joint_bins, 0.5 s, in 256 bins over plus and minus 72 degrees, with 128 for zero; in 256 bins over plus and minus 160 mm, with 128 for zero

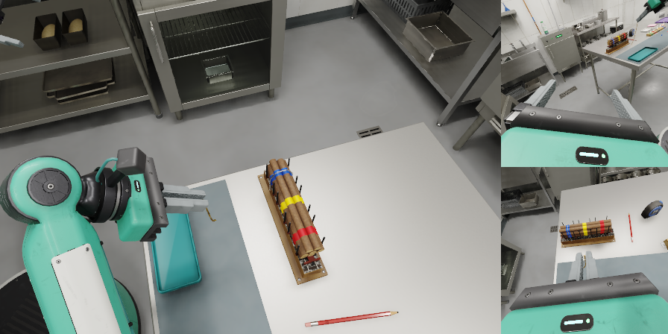R joints -32 75 72 138 -123 112 62, 374 -573 1069, 51 -57 -65, -74 -67 0, 7. L joints 52 5 -8 97 76 -88 127, 648 28 1076, 20 -95 -25, -91 -8 -41, 110. Torso joints 499. Camera 199 -746 1518, 49 22 -84, 38 -93 -3

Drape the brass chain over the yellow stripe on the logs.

128 128 128 128 128 128 128 0 128 128 128 128 128 128 128 255 128
